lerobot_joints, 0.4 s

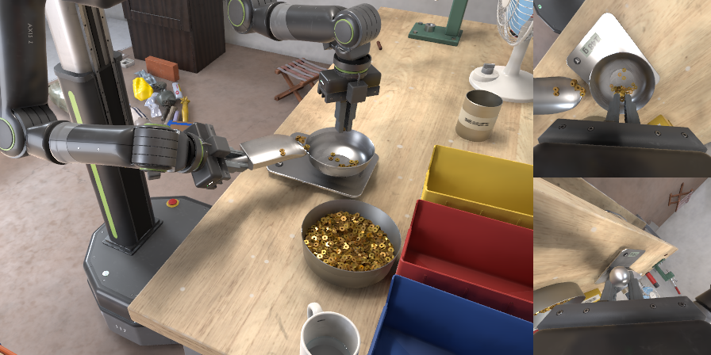R joints -1 21 104 71 -78 -31, 443 -185 103, 27 77 -57, -66 58 48, 17. L joints 48 -18 57 -8 -103 -25, 596 -13 131, 0 0 -100, 73 68 0, 8. Torso joints 810. Camera 796 -787 644, -34 69 -64, 90 44 0
{"right_j1.pos": -0.9, "right_j2.pos": 21.1, "right_j3.pos": 103.6, "right_j4.pos": 71.4, "right_j5.pos": -77.6, "right_j6.pos": -30.7, "right_grip.pos": 16, "left_j1.pos": 48.1, "left_j2.pos": -17.9, "left_j3.pos": 57.0, "left_j4.pos": -8.2, "left_j5.pos": -103.3, "left_j6.pos": -25.3, "left_grip.pos": 7, "t1.pos": 809.6}

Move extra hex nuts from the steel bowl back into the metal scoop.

{"right_j1.pos": -0.9, "right_j2.pos": 21.1, "right_j3.pos": 103.7, "right_j4.pos": 71.6, "right_j5.pos": -77.5, "right_j6.pos": -30.8, "right_grip.pos": 0, "left_j1.pos": 48.7, "left_j2.pos": -17.9, "left_j3.pos": 57.8, "left_j4.pos": -8.0, "left_j5.pos": -104.7, "left_j6.pos": -25.3, "left_grip.pos": 7, "t1.pos": 809.6}
